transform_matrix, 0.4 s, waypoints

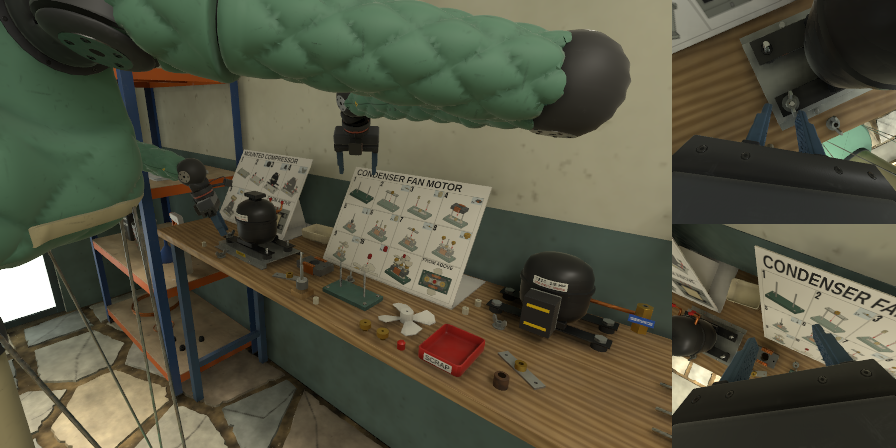R 681 -275 284, 45 18 -88, 36 -93 0, 76. L 609 177 56, 24 -29 -93, -77 -64 0, 34. Base. Camera -228 -720 459, 83 47 -31, 49 -87 0
right matrix: 0.817 0.365 0.447 0.681 0.320 -0.931 0.176 -0.275 0.481 0.000 -0.877 0.284; gripper: 0.076
left matrix: 0.591 -0.770 0.240 0.609 -0.715 -0.638 -0.287 0.177 0.374 -0.002 -0.928 0.056; gripper: 0.034
base: 0.000 0.000 0.000

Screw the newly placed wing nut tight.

right matrix: 0.817 0.365 0.447 0.681 0.320 -0.931 0.176 -0.276 0.480 -0.001 -0.877 0.284
left matrix: 0.696 -0.657 0.289 0.613 -0.609 -0.754 -0.248 0.158 0.381 -0.004 -0.925 0.053
base: 0.000 0.000 0.001
